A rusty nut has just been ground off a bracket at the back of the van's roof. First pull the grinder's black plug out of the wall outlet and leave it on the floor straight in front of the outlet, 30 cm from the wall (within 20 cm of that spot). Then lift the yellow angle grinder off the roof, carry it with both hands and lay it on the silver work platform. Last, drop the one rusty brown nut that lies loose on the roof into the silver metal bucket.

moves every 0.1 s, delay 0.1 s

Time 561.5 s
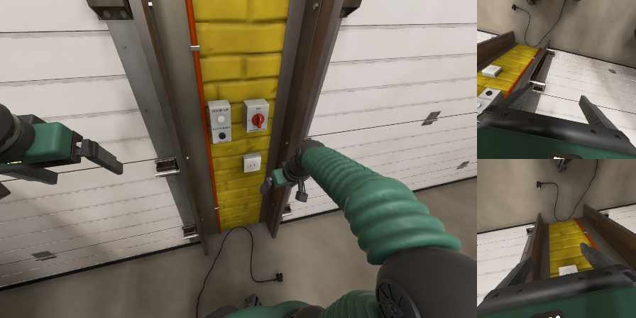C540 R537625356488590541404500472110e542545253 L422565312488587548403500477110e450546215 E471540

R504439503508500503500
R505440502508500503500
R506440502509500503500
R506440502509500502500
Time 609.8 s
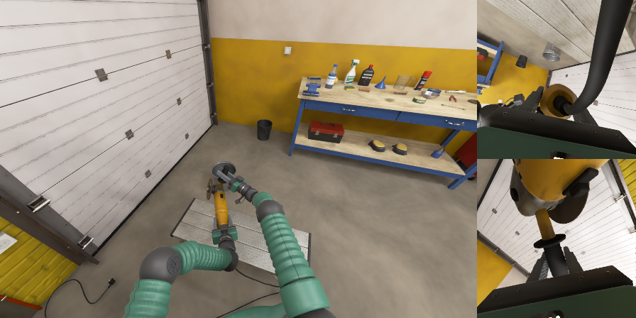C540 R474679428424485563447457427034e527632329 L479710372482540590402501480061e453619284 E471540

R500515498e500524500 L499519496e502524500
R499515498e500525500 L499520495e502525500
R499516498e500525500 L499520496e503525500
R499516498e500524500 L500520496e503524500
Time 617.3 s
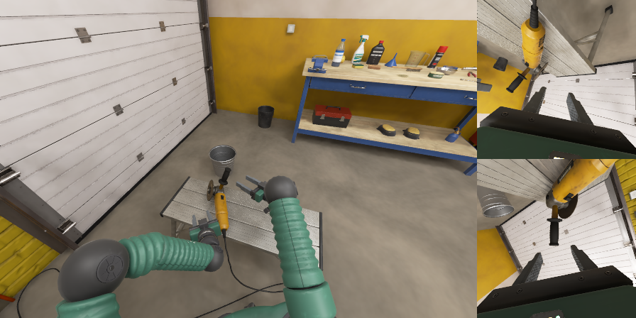C540 R507671406427512567432488427067e530597327 L458675357468546583407501463050e440583273 E471540

R514487492503501486500
R510490494502501490500
R504494497501500495500
hold
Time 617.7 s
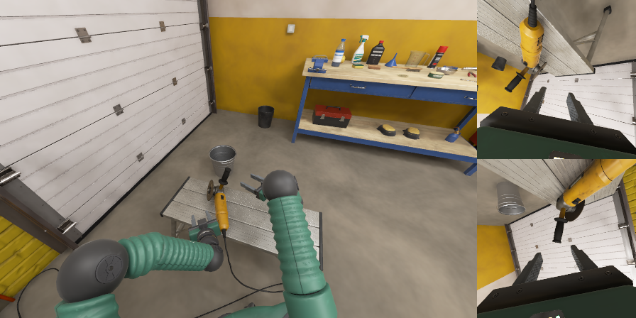C540 R511667404430521568431501428067e528589323 L458675357467546583407501463050e440583273 E471540

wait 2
L500498499
hold
L500497499
hold
L500497499
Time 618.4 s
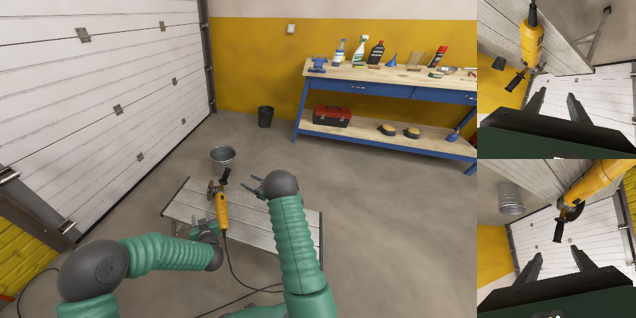C540 R511667403430521568431500428067e528589323 L458675357467546583407501463050e440582272 E471540

hold
hold
hold
L497498499500499500500
L490497500499498501500
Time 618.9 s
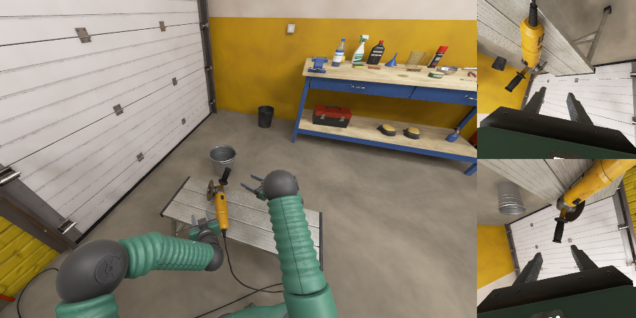C540 R511667403430521568431500428067e528589323 L458675357467546583407501463050e440582272 E471540

L476494499498495503500
L460490498497491506500
L444486494496487508500e489493492
L429483489494484509500e485491489
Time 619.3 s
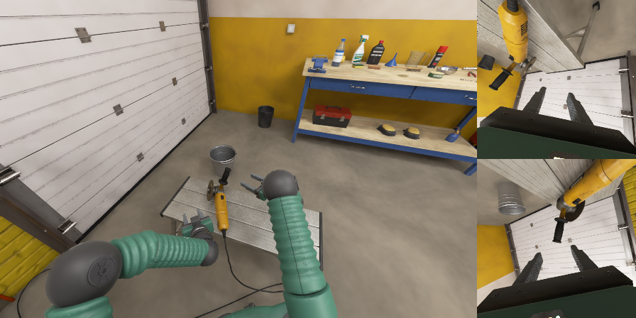C540 R511667403430521568431500428067e528589323 L445672357457546577411494454050e438580271 E471540

L417479482492480510500e484488486
L408476472489477510500e484486484
L404473460487474508500e484485481
L402470448485472506500e484483478
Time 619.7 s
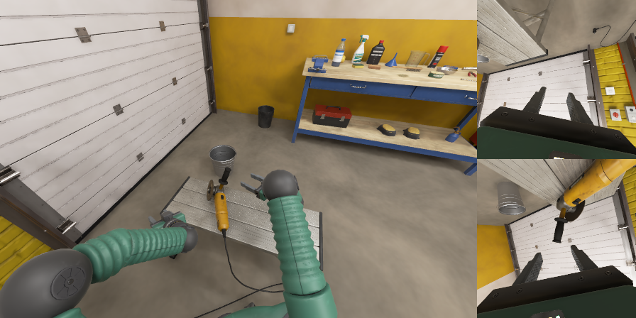C540 R511667403430521568431500428067e528589323 L405662346428548550434473430050e430573263 E471540

L404469434483470503500e484482475
L410469422482469498500
L419470412482468492500
L430471406484469486500
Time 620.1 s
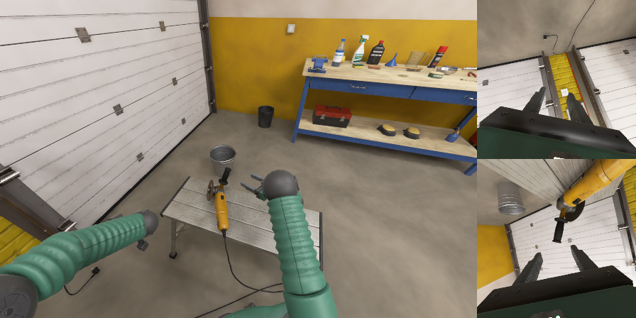C540 R511667403429521568431500428067e528590323 L368650316417556503466454418050e423565250 E471540

L441472403487471481500
L449473403492474476500
L455473408498478473500e487489461
L459471417505483473500e488492461
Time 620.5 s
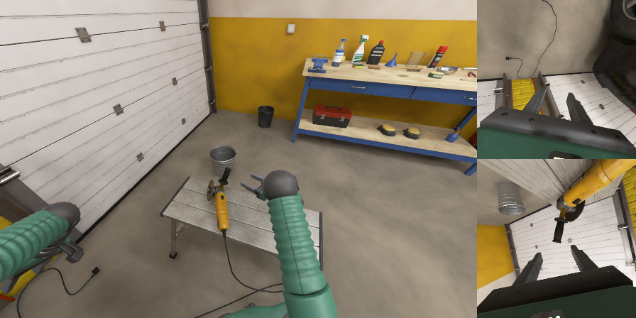C540 R511667404429521568431500428067e528590323 L348641282440574471481451415050e419560238 E471540

L462467425512488476500e489494461
L465461431517494482500e493494461
L467455437520499488500e498494462
L469448440522503495500e502494464
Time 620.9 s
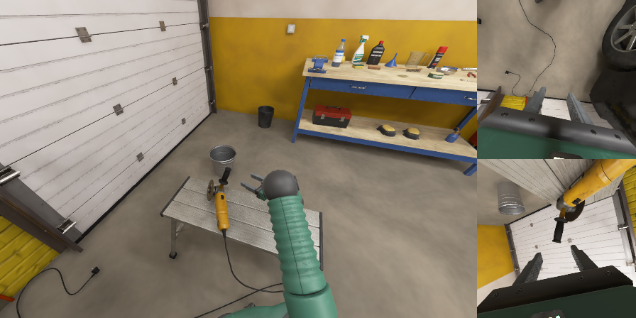C540 R511667404429521568431501428067e529589323 L330624249472595484480478405050e416555217 E471540

L470441442522505502500e505494467
L473435444520507508500e508495470
L477431444516509514500
L482429446512510518500
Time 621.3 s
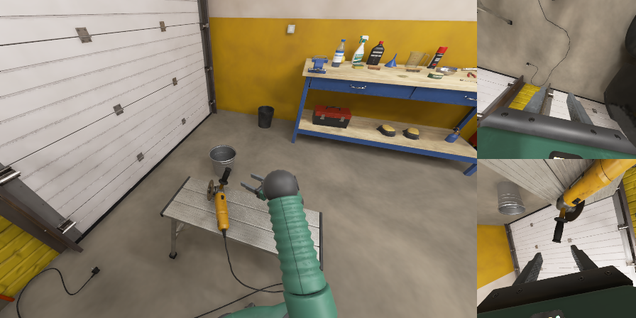C540 R511667404429521568431501428067e529590324 L320602228466593511473502404050e418554207 E471540

L488429448509509520500
L494432452506508520500
L499437456503507520500
L502443462500506519500
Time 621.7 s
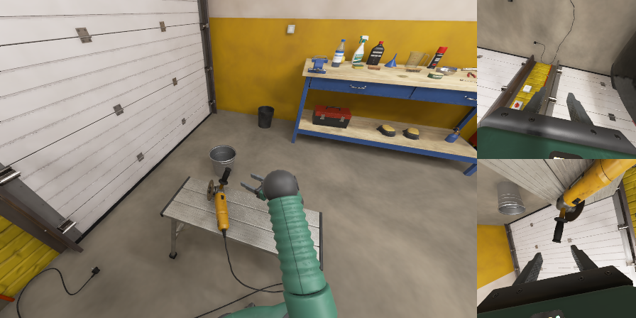C540 R511667404429521568431501428067e529590324 L315570205442576528459503409050e424552196 E471540

L504451469498505517500
L505460476498504514500
L505470483498503511500
L504481488498502507500
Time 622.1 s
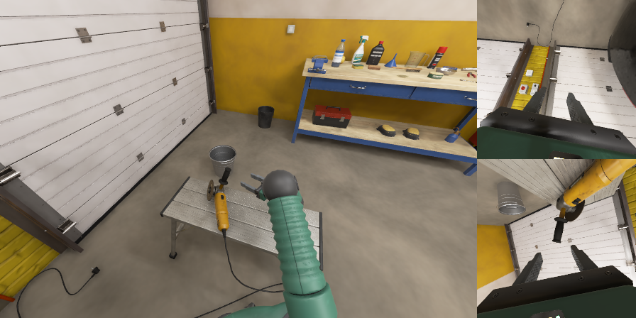C540 R511667404430521568431501428067e528590324 L317553194429564531454491412050e428551193 E471540

L502490494
L501497498500500501500
hold
L501499500
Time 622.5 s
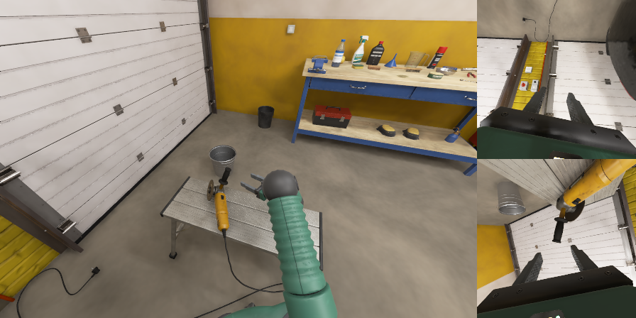C540 R511667404430521568431501428067e529590324 L317551192427562531453489412050e429551193 E471540

R501499499
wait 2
L501499499
L502500499
hold
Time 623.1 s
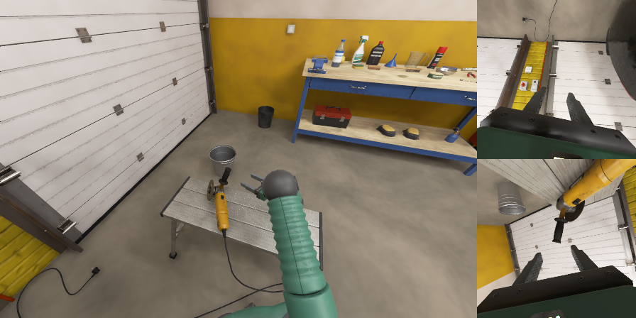C540 R511667404430521568431501428067e529590324 L317551193428562531454489412050e429550193 E471540

hold
L501498499
hold
E502500
E515501
E541502
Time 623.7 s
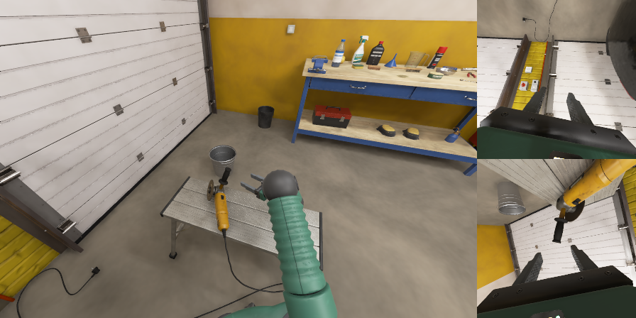C540 R512667404430521568431501428067e529590324 L317551193428562531453489412050e429550193 E472540

E574505
E605507
E630508
E645509
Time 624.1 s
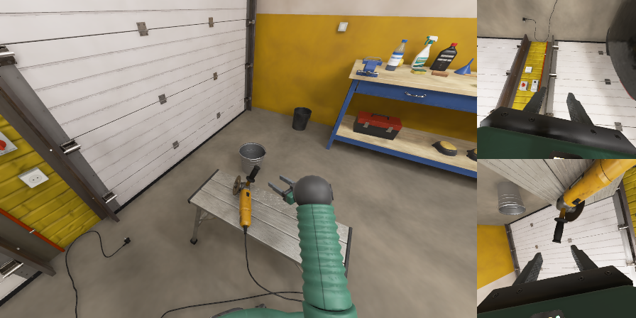C541 R558667395450521584414501449067e553589313 L315551242438562548432489427050e423550213 E487541

E649509
E642509
E624508
E596506
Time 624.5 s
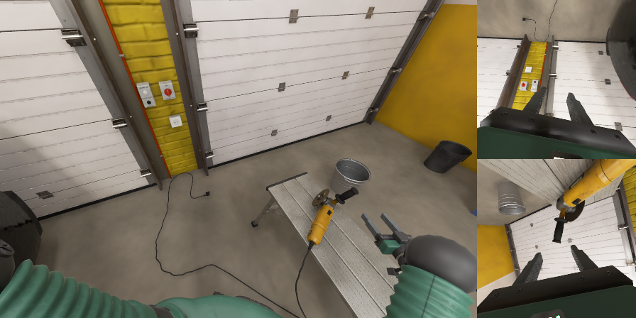C543 R654666317516521596401501517067e598588257 L370550358484562577401489489050e434549266 E527544

E561504
hold
hold
hold
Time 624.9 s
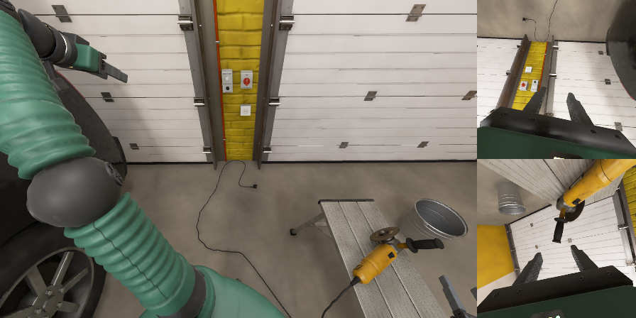C544 R673665273541521589409501542067e603588231 L410549387505562579402489515050e447548282 E542545

hold
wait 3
R500497500 L499497499
R500494500e500496501 L499494499e502495501
R500490499e500492501 L500490499e503490501
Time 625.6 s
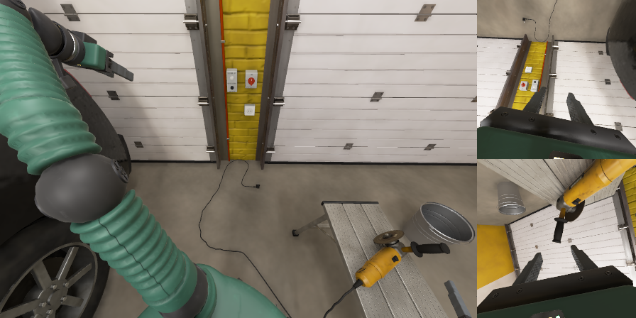C544 R673665271542521588410501543067e602587229 L411549389506562578402489516050e447548283 E543545

R499485499e500488501 L501485499e502485500
R499482499e500484501 L500481498e501482500
R499477499e500480500 L499477498e500479500
R500474499e499477500 L499474499e498479502
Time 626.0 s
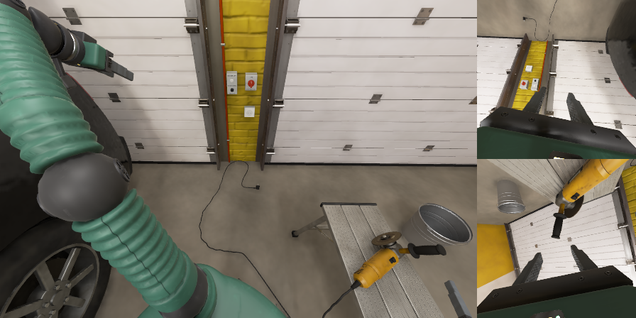C544 R673665271542521588410501543067e602586230 L412549388506562578402489516050e448547283 E543545

R500471500e498474499 L499471499e496480504
R499474500e499476499 L500474499e498479502
R499476499e500478500 L500476499e500479501
R500477499e500479500 L500477499e500479501
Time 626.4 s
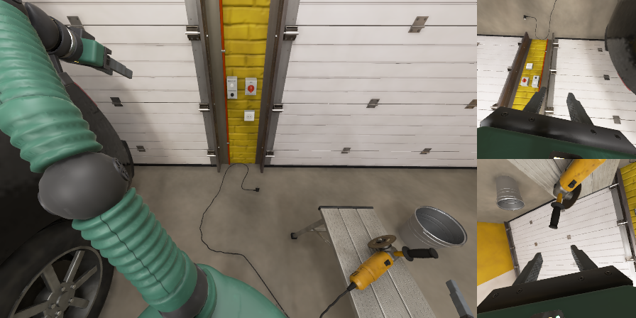C544 R673664271542521588410501543067e602585229 L412547388506562578402489516050e447548284 E543545

R500478500e501480500 L500478499e501479500
R500478500e501480500 L499478499e500479500
R500478499e501480500 L499478499e501478499
R500477499e500479500 L499477498e501478499
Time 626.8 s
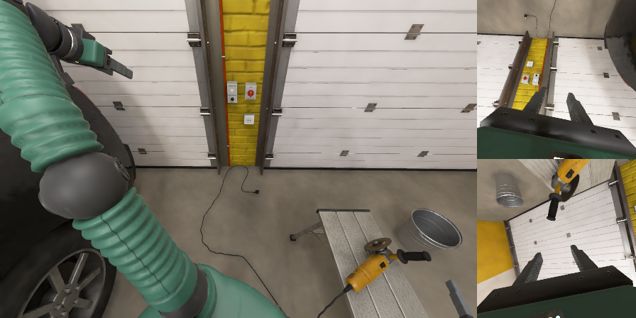C544 R673664271542521588410501543067e602587229 L412547389506562578402489517050e447549284 E543545

R500476499e500478500 L500476498e500479500
R500477499e500479500 L500477499e500479501
R500478499e501480500 L499478499e500478500
R499477499e500479500 L499477499e500478500
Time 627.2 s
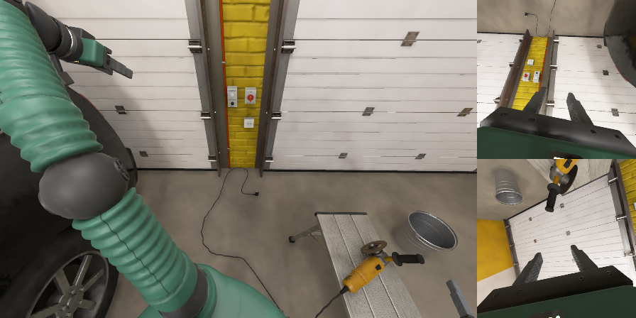C544 R673663271542521588410501543067e602585229 L412547389506562578402489517050e447548284 E543545

R499477499e500479500 L499477498e500478500
R500478499e500480500 L500478498e501478499
R500477499e500480500 L500477499e500479500
R500478499e500480500 L500477499e500479500
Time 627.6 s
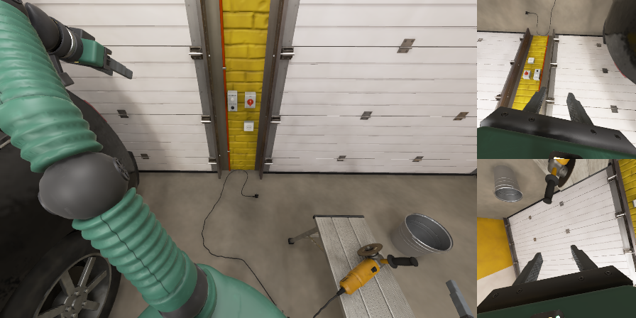C544 R673664271542521588410501543067e602585229 L412547388506562578402489516050e447548284 E543545

R499477499e500479500 L500477499e500479500
R499477499e500479500 L499477499e501479500
R500477499e500479500 L499477498e500478501
R500478499e501480500 L500478498e501478500
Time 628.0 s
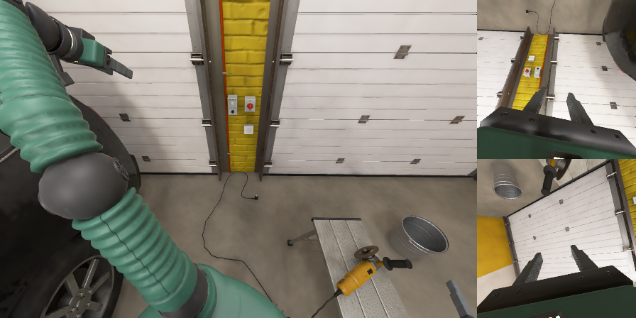C544 R673663271542521588410501543067e602586229 L412547389506562578402489516050e447549284 E543545

R500478499e501480500 L500478498e501478499
R500478499e500480500 L500478499e500479500
R500478499e500480500 L499478499e500479500
R499478499e500479500 L499478499e500479500
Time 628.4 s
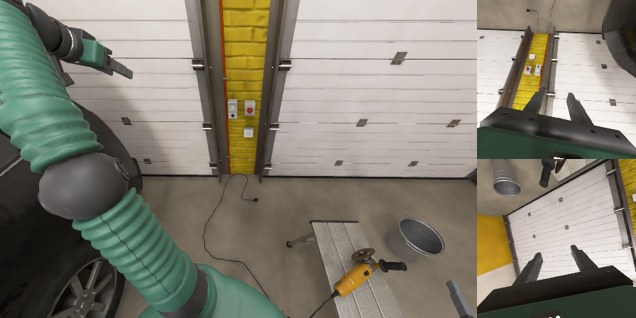C544 R673664271542521588410501543067e602587229 L412547389506562578402489517050e447549284 E543545

R499477499e500479500 L499477499e500478500
R500478499e501480500 L499478498e501477499
R500480499e502482501 L500480498e503476497
R500484499e502485501 L500484498e504478496
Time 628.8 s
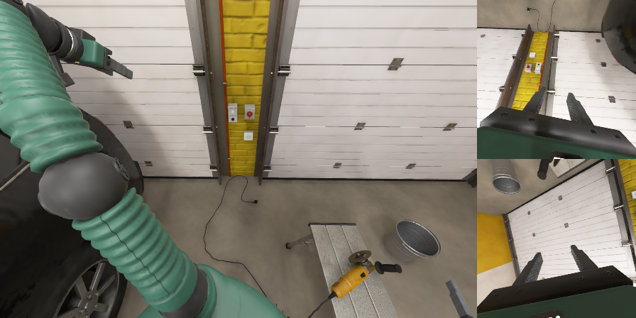C544 R673664271542521588410501543067e602587229 L412548389506562578402489517050e447549284 E543545

R499489499e502489500 L500488498e502485498
R499493499 L499492498e501493500
Le500499501
hold
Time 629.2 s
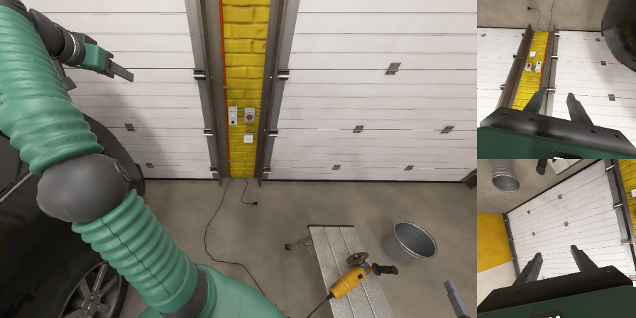C544 R673665271542521588410501543067e603588230 L411549388506562578402489516050e448548283 E543545

hold
R500498499 L500498499
hold
hold
R500497499 L500496498
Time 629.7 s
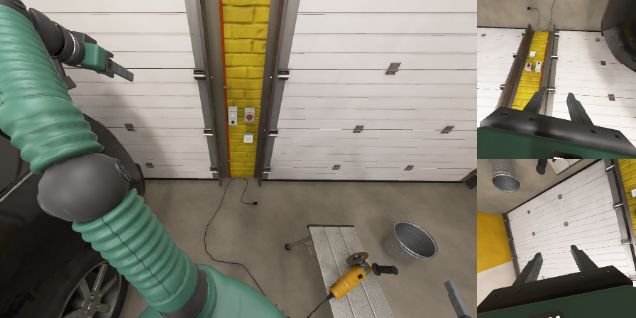C544 R673665271542521588410501543067e603588229 L412549389506562578402489516050e448548283 E543545

R500493499e500495501 L500493498e500494500
R499488499e500490501 L499488498e500489499
R499484499e501486500 L499484498e500484499
R499481499e501483500 L499481498e500482500
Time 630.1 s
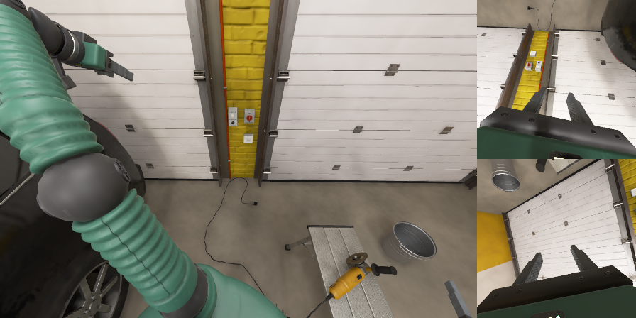C544 R673665271542521588410501543067e602588230 L412549388506562578402489516050e448549283 E543545

R500477499e500479500 L499477499e500480501
R500473499e499476500 L500473499e498479503
R499471499e498474500 L500471499e497480504
R499474499e499477500 L499474498e499479502
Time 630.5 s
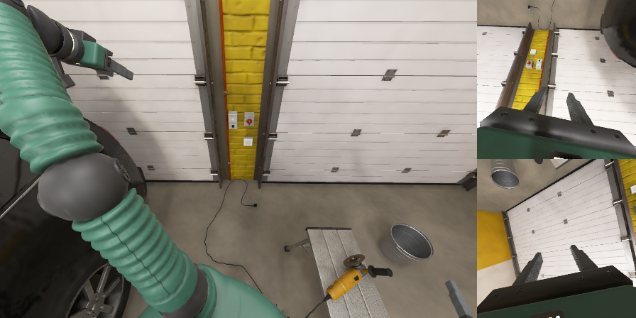C544 R673664271542521588410501543067e602587229 L412548389506562578402489517050e447549284 E543545

R500476499e500478500 L499476498e500479501
R500477499e500479500 L500477499e500479501
R500478499e501480500 L500478499e500479500
R500478499e500479500 L499478498e500479500
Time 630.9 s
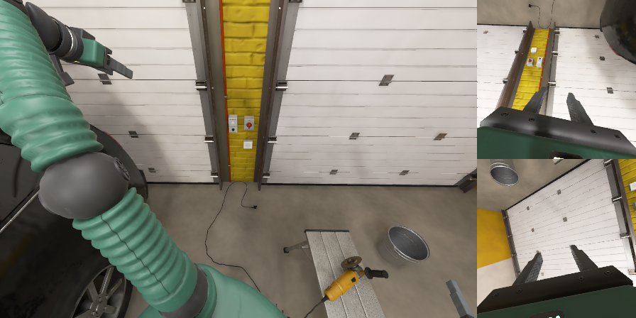C544 R673664271542521588410501543067e602587229 L412547389506562578402489517050e447549284 E543545

R500478499e500480500 L499478498e500479500
R499478499e501480500 L499478498e501479500
R499477499e500479500 L499477498e500479500
R500477498e500479500 L500477499e500479500
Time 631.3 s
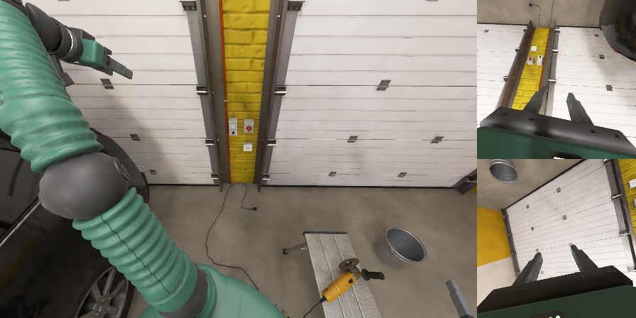C544 R673663271542521588410501543067e602586229 L412547388506562578402489517050e447549284 E543545

R500478498e501480500 L500478499e500479500
R499477499e500479500 L499477498e500479500
R499477499e500479500 L499477498e500478500
R500476499e500479500 L499476498e500478500
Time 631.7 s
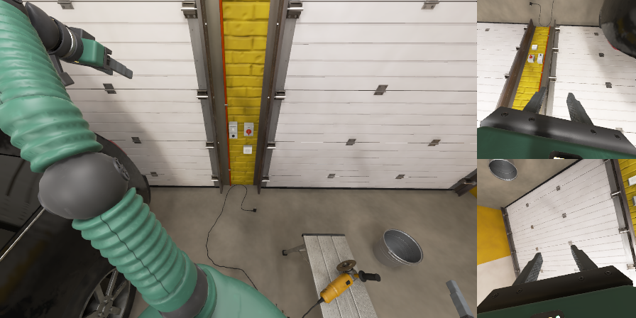C544 R673663271542521588410501543067e602588229 L412547388506562578402489516050e447550284 E543545

R500478499e501480500 L500477498e501478500
R500477499e500479500 L500477498e500479500
R499478499e500480500 L500478499e501479500
R499478499e500479500 L499478499e500479500
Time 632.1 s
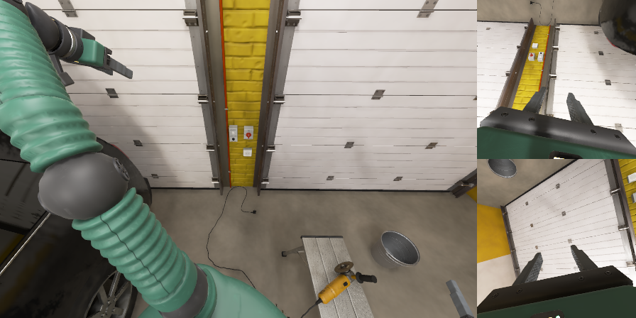C544 R673663271542521588410501543067e602588229 L412547388506562578402489516050e447550284 E543545

R499478499e501480500 L499477498e500479500
R500477498e500480500 L499477498e500479500
R500478498e501480500 L500478498e501478500
R500478499e501480500 L500478498e501478500
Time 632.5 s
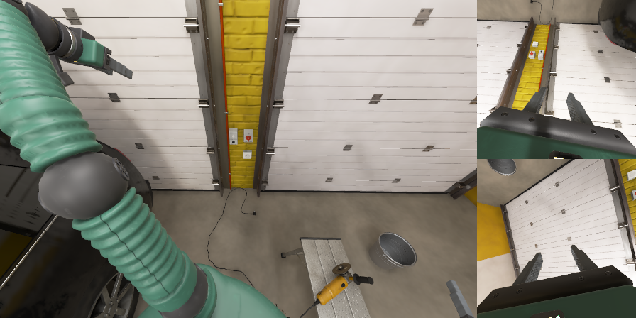C544 R673664271542521588410501543067e602587229 L412547389506562578402489516050e447549284 E543545

R500477499e500479500 L499477498e500479500
R499477499e500479500 L499477498e500479501
R499477499e500479500 L499477498e500479500
R499478499e501480500 L500478499e501478499
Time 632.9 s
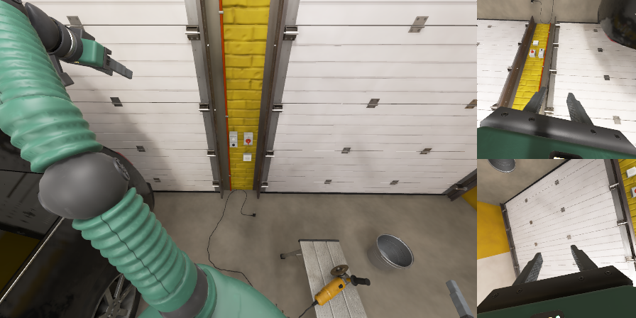C544 R673664271542521588410501543067e602588229 L411547388506562578402489516050e447550284 E543545

R500480498e502482501 L499480498e502477498
R500485498e503485501 L499484498e504477496
R500489499e502490501 L500488498e503484497
L500493498e501493499
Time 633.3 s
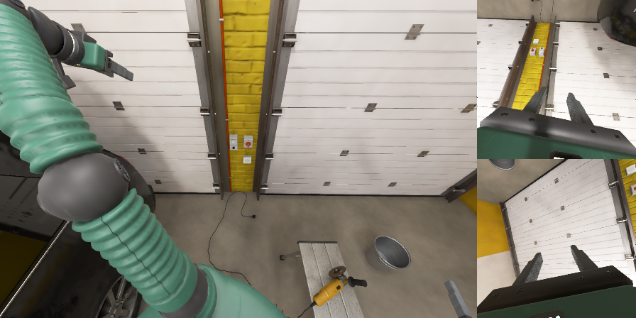C544 R673666271542521588410501543067e603588230 L412549389506562578402489517050e448548283 E543545

hold
R499497499
hold
hold
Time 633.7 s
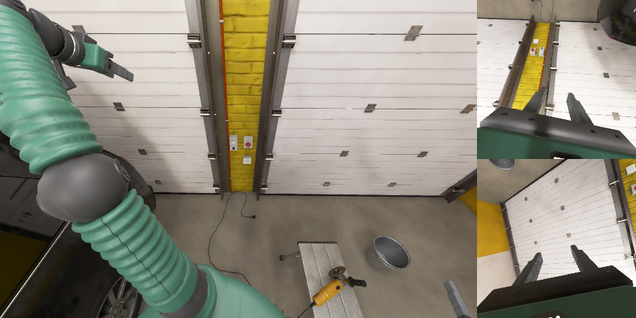C544 R673665271542521588410501543067e602588230 L411549389506562578402489516050e448548283 E543545

hold
B500501501
L500498498 B496506508
B490516520
B483528533
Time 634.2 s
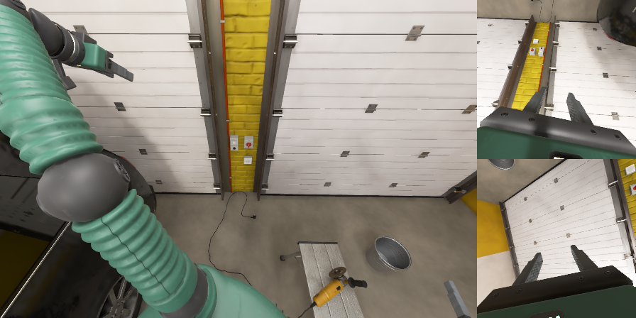C544 R673666271542521588410500543067e601588230 L411549389506562578402488516050e446548283 E543545

B477538545
B471546554
B468550560
B467551563
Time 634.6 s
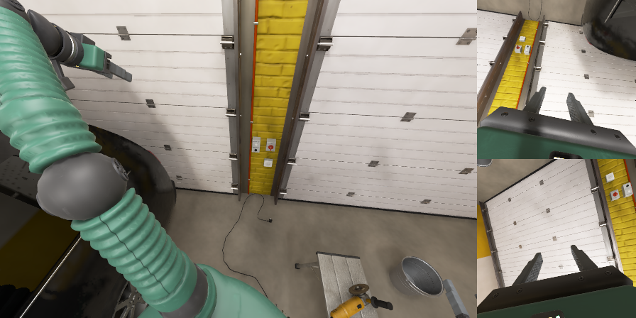C544 R670666273542521588410500543067e593587236 L409549390506562579402488516050e437549286 E543545

B468549561
R504500493 B470544556
B475537548
B481529537
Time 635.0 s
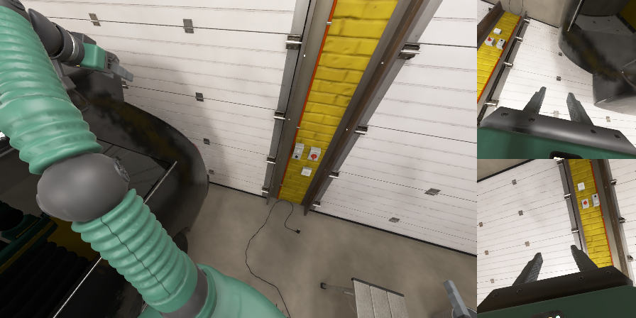C544 R674664270542521588410502543067e606588226 L412551388507562578402490517050e451548279 E543545

B488519524
B495508511
B497508509
B494518519
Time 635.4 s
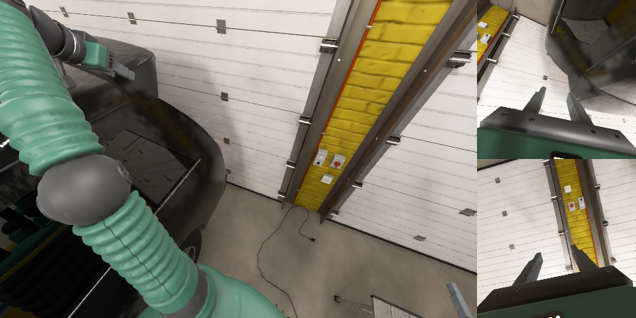C544 R676664269543521588410501543067e608589227 L414550387507562578402490517050e455547280 E543545

B490531533
B486542545
B482551554
B480557560
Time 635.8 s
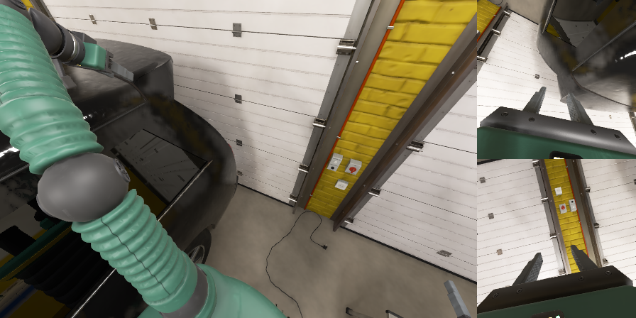C543 R670668273542521588410499543067e594588235 L410546389505561579402487516050e439549288 E543545

B479558563
B479555562
B480549557
B483541549
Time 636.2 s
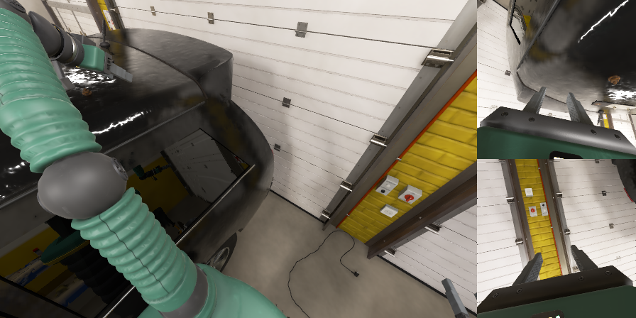C545 R674664270542521588410502543067e602587229 L411551389507562578402490517050e447548279 E543545

B487532539
B492521526
B497509511
hold
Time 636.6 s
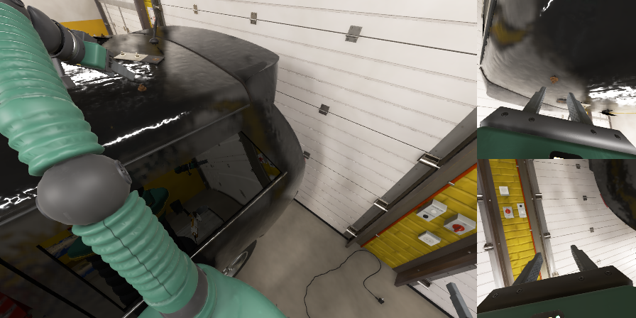C544 R676664269543521588410501543067e608589226 L414550387507562578402490517050e455547279 E543545

hold
hold
hold
hold
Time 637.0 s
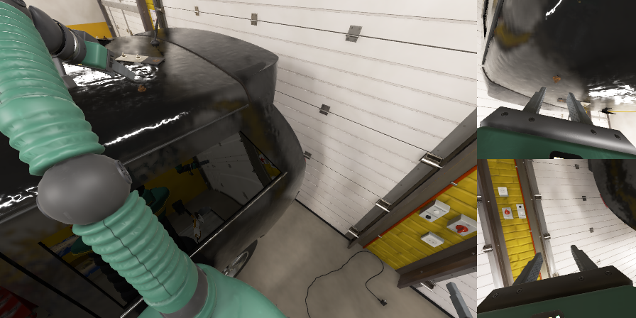C544 R674666270542521588410500543067e602589229 L413548388506562579402488517050e448548282 E543545

hold
hold
hold
hold
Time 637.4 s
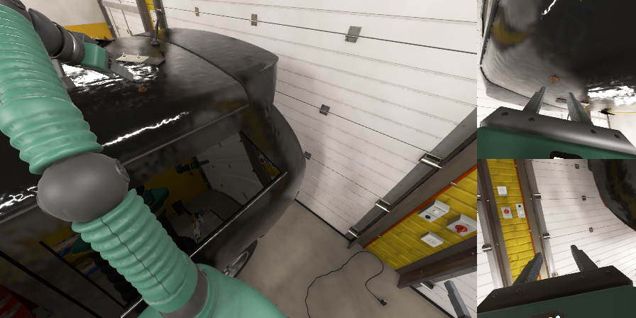C544 R673665271542521588410501543067e603588230 L411549389506562578402489516050e448548283 E543545

hold
L506505505500500500482 B500500500
L508513514501501500500
L509517519
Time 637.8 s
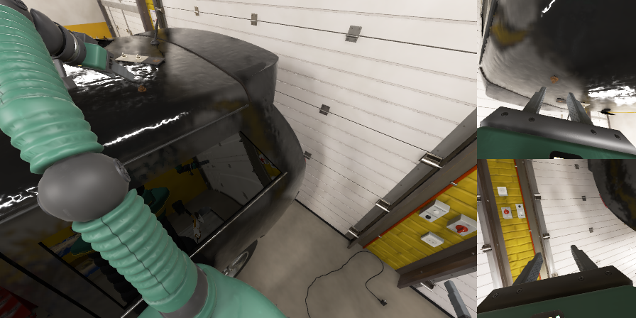C544 R673665271542521588410501543067e602588230 L413551391506562578402489517039e448548284 E543545

L507515518500501500500
L506510513
L503506507
L501502501
